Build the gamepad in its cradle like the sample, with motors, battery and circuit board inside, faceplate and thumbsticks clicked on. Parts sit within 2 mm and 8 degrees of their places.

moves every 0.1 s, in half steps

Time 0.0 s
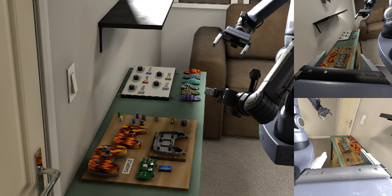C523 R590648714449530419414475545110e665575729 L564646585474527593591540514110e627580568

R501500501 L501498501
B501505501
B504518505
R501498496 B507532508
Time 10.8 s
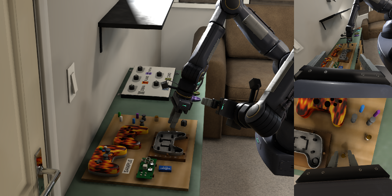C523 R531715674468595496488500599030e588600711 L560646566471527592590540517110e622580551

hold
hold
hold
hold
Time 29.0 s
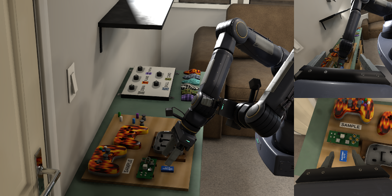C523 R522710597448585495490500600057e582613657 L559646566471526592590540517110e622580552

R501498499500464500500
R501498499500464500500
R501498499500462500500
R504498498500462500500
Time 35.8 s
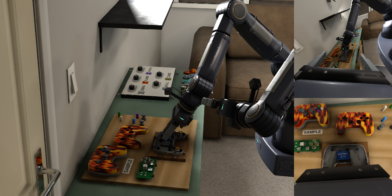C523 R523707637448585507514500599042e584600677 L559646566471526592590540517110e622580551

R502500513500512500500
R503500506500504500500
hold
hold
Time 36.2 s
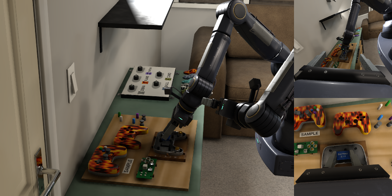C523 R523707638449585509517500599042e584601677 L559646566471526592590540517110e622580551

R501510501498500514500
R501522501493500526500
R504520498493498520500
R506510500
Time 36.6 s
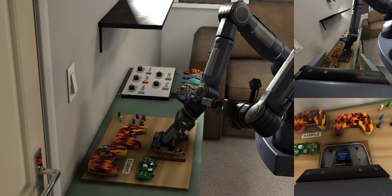C523 R523711638438578506516506599042e586601671 L560646566471526592590540517110e622580551

R503504503e502502491
R504502504500502497500
R503506503505502486500
R499508501509500475500
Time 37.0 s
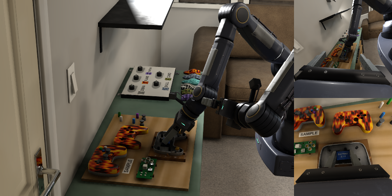C523 R523713638444582508517502598042e585601670 L560646566471526592590540517110e622580552

R500506500505498480500
R501502501
hold
hold
R501498501500500500510
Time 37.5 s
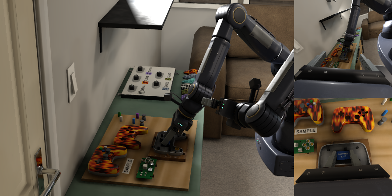C523 R523713638449586509517500599042e584603673 L560646566471526592590540517110e622580552

R501498501500500500508
hold
hold
hold
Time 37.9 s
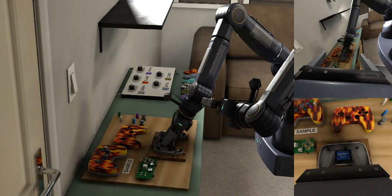C523 R523713638449586509517500599050e583603673 L559646566471526592590540517110e622580552

hold
hold
hold
R501478501
R500460497500500500478
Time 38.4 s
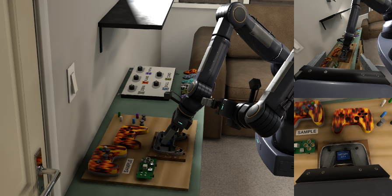C523 R523712638449586509517500599050e584602673 L559646566471526592590540517110e622580552

R490466472500500503500
R476480443
R466490421500500503500
R460494413500500503500
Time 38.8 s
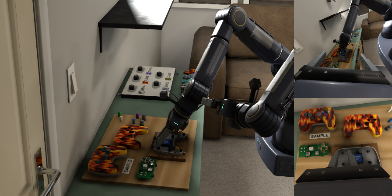C523 R517707627448585509517500599028e583605669 L559646566471527592590540517110e622580551

R461498414500500503500
R461500411500500503500
R461504411500500506500
R461508414
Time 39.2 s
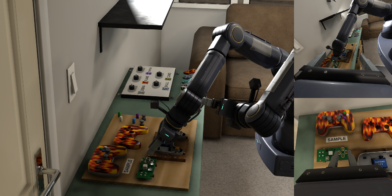C523 R507708605446584510517499599028e579617656 L559646566471527592590540517110e622580552

R469510429
R478508450500498503500
R489504474
hold
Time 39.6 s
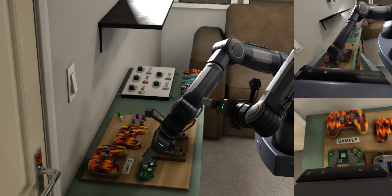C523 R503710596445583510516499599028e578629648 L559646566471527592590540517110e622580552

R501496501499500501500
hold
R500500503
R501510501
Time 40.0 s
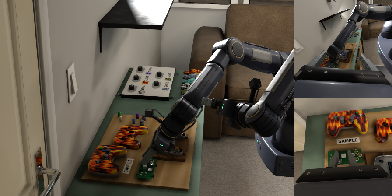C523 R503710596445583509516500599028e578629648 L560646566471526592590540517110e622580552

R503522503
R503522503500502500500
R503516503
R501506501
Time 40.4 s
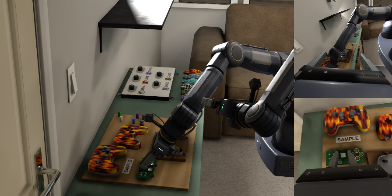C523 R503714596445583510517499598028e578632647 L559646566471526592590540517110e622580552

hold
hold
R504498501499500501471
hold
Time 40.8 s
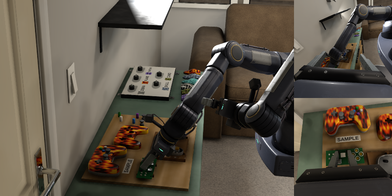C523 R503714596445583510517500598028e578632647 L559646566471526592590540517110e622580552

R501498501
hold
hold
hold
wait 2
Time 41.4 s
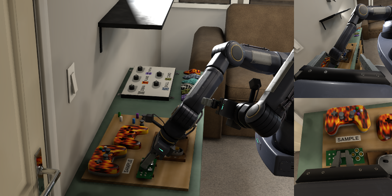C523 R503714596445583510517500598014e578631647 L560646566471526592590540517110e622580552

R503472503
R505450507
R514454529e507448522
R526474558
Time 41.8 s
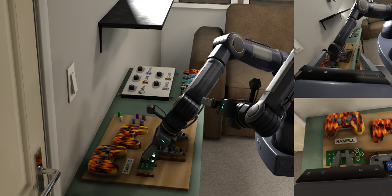C523 R505707600444583509517500599014e579625649 L559646566471526592590540517110e622580552

R534484579
R537490587
R539492589
R540496590501500499500
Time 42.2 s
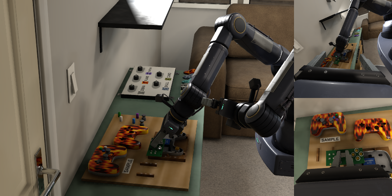C523 R511705616444583509517501599014e581610662 L560646566471526592590540517110e622580551

R539502589
R537506587
R532508572
R524506551
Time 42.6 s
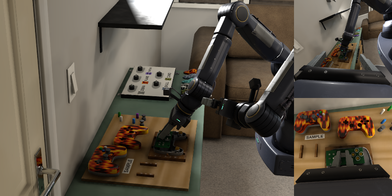C523 R519706634445583509517500599015e585601671 L560646566471526592590540517110e622580551

R514504529
hold
hold
hold
R501500501
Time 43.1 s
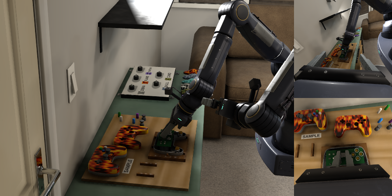C523 R521707637445583510517500599015e586600672 L559646566471526592590540517110e622580551

R503504503
R503508503500502500500
R503508500
R503508500e499504489
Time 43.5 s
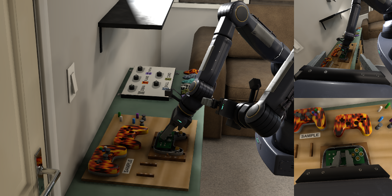C523 R521709637445583510518500598015e585601672 L559646566471526592590540517110e622580551

R501510501e501504490
hold
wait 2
R503500500500500500510
R503500500500500500508
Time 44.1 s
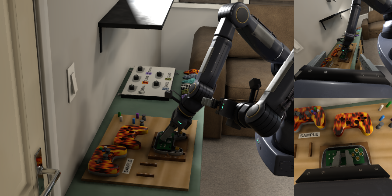C523 R521710637445583510518500598015e585601670 L560646566471527592590540517110e622580551

hold
hold
hold
hold
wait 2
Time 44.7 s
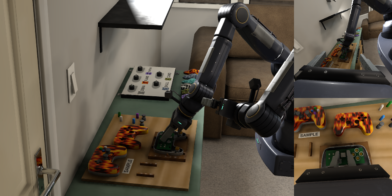C523 R521710637445583510518500598023e585601670 L559646566471526592590540517110e622580551

R503480503
R500464508499500501503
R489468533500498500500
R476482562
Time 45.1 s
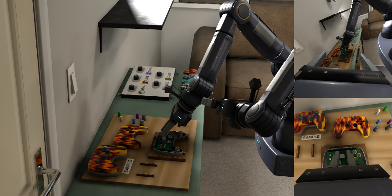C523 R520705640445583510517500598026e587599674 L560646566471526592590540517110e622580551

R468490584499496499500
R465492592499496499500
R463494595500496497500
R462498593500496497500
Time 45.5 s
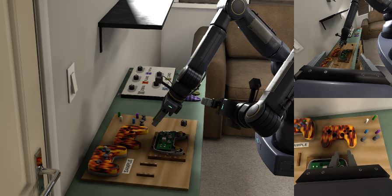C523 R512704659446584508515500599026e586598688 L560646566471526592590540517110e622580551

R463502595
R465504592499498499500
R464508591500496497500
R464512594500496497500
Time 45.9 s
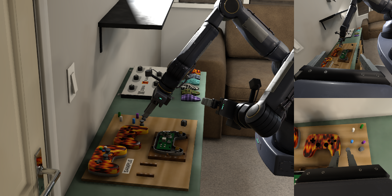C523 R505705677447585507513500599026e585601703 L560646566471526592590540517110e622580551

R467514591499496499500
R466514588500496500500
R471514574
R479512554500498500500
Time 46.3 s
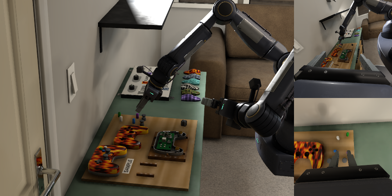C523 R497709698448585505510500600026e584608716 L559646566471527592590540517110e622580551

R490506529
R499500510
R501498501500500500500
hold
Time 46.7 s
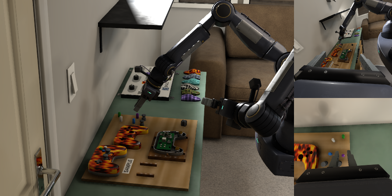C523 R495710701449586505509500600026e584611719 L560646566471527592590540517110e622580551

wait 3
R503498500
R501498499
R501498499
hold
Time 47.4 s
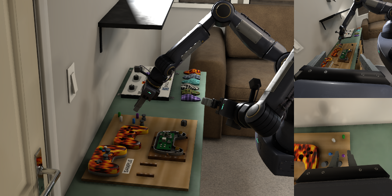C523 R495710701449586505509500600026e583611719 L560646566471527592590540517110e622580551

hold
R501514501
R501530501
R501530501
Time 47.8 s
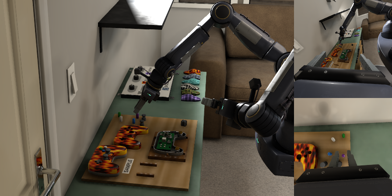C523 R495713701449586505509500600026e582612718 L560646566471527592590540517110e622580551

R501518501
R503506500
R503502500
hold
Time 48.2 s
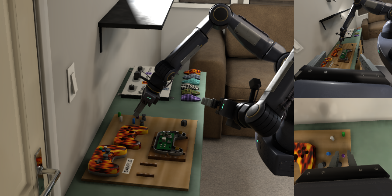C523 R495716701449586505509500600026e581613718 L560646566471527592590540517110e622580551

R501498501500500500474
hold
hold
hold
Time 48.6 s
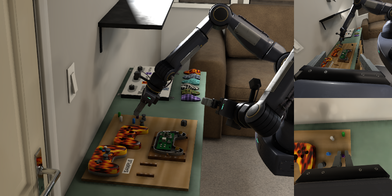C523 R495715701449586505509500600010e581613718 L560646566471527592590540517110e622580551

hold
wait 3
R503464500
R504432496
R520438472
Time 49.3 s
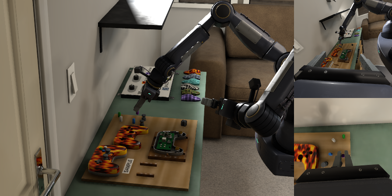C523 R495710701449586505509500600010e584610719 L559646566471527592590540517110e622580551

R538466443500502500500
R550480421500504500500
R552484415500504500500
R554486414501504499500e511464431
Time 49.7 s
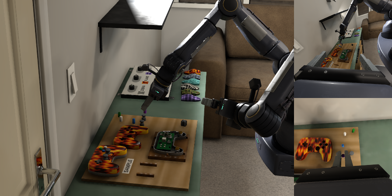C523 R504703685448586506511500599010e587601709 L560646566471526592590540517110e622580551

R556490411501504499500e511468431
R558494409500504500500
R556498413500504500500
R558502412499504499500
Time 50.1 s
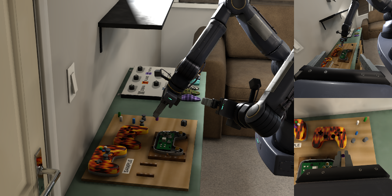C523 R516701665449586508514500599010e589595694 L560646566471526592590540517110e622580551

R554504416499504499500
R546506428500504500500
R534506450
R520504472
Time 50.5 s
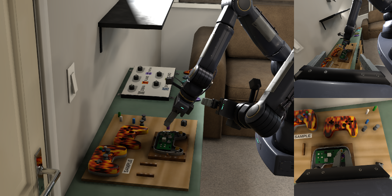C523 R525703649449586509517500599010e590594683 L559646566471526592590540517110e622580551

hold
hold
hold
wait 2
R503498503
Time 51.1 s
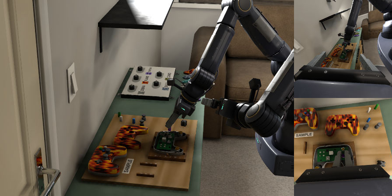C523 R526703648450586509517500599010e590594683 L560646566471526592590540517110e622580551

hold
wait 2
R501514501
R501526501
R501522501
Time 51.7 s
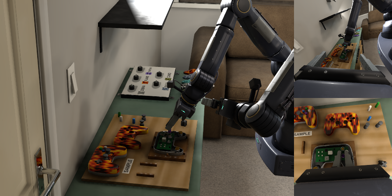C523 R526706649450586509517500599010e589595681 L560646566471526592590540517110e622580551

R503512500
R504508501
R503504503
hold
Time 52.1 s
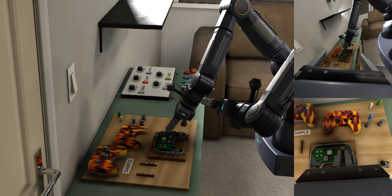C523 R526708648449586509517500599010e588596680 L560646566471526592590540517110e622580551

R501500501
hold
hold
R501498501500500500510
R501498501500500500507
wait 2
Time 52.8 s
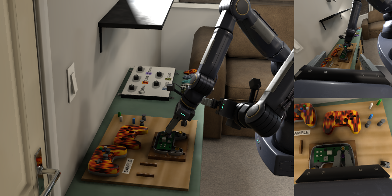C523 R526708648450586509517500599013e588597680 L559646566471526592590540517110e622580551

hold
hold
hold
hold
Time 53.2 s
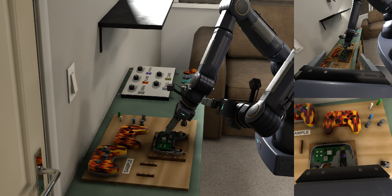C523 R526708648450586509517500599017e588597680 L559646566471526592590540517110e622580551

hold
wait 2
R503480503
R500464506499500501508
R483470525499498501500
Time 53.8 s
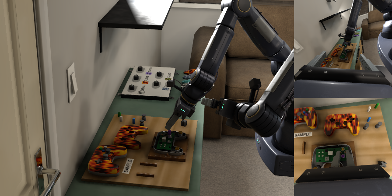C523 R525704649449586509517500599017e589595682 L560646566471526592590540517110e622580551

R461488546500496500500
R447498562500494500500
R443500570500492500500
R441502571500490500500
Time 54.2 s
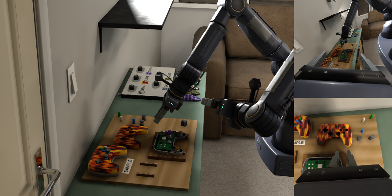C523 R514703663449586506512500599025e587597692 L559646566471526592590540517110e622580551

R443504570499490501500
R443510570500492503500
R443512570501492501500
R443516570500492500500
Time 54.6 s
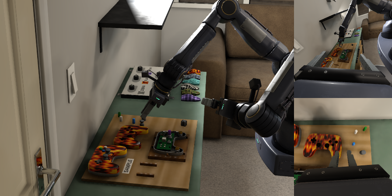C523 R501706678449586503505500600025e583603704 L559646566471526592590540517110e622580551

R445518567499492501500
R455518556499494501500
R467512540499496501500
R484504521
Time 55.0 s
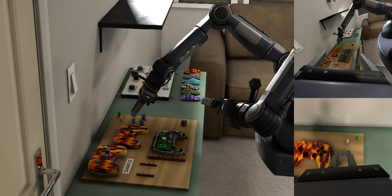C523 R492710689448586500501501600025e580612714 L559646566471527592590540517110e622580551

R496500507501498501500
hold
R503498500
R503502500
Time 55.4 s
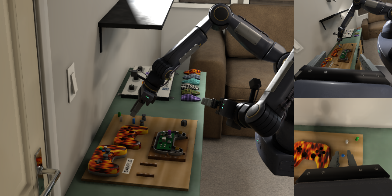C523 R492710689448585500501500600025e580613715 L560646566471527592590540517110e622580551

R501514499
R501528499
R500526500
R501518501
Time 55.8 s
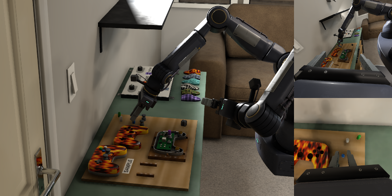C523 R491715689448585500501500600025e578615713 L559646566471527592590540517110e622580551

hold
R503502500
hold
R501500501500500500475
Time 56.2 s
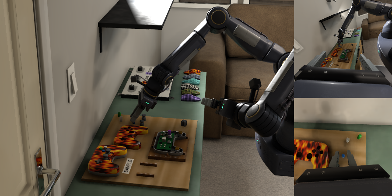C523 R491716688448585500501500600025e578616713 L560646566471527592590540517110e622580551

R503498503
hold
hold
hold
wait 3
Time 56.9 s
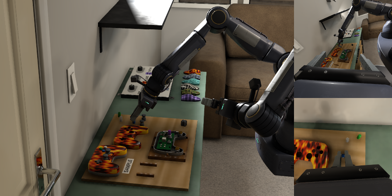C523 R491716689448585500501500600010e578616713 L559646566471527592590540517110e622580551

R501464501
R506432497
R521440476500504500500
R537468453500506500500
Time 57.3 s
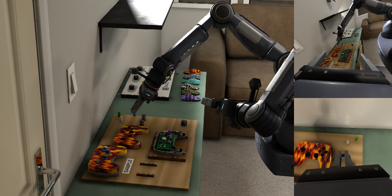C523 R493706686448585501502500600010e581610713 L560646566471527592590540517110e622580551

R545482438500506500500
R552484431500508500500
R557486428500510500500
R557490428500508500500e515468435
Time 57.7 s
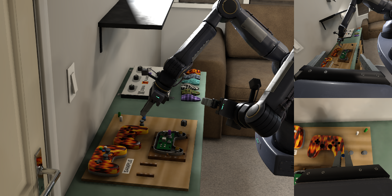C523 R503703672448585504508500600010e584601702 L560646566471526592590540517110e622580551

R557494428500508500500e514474437
R556498429500508500500e511480440
R556502429499508499500e510486441
R553504432499508499500e510492444
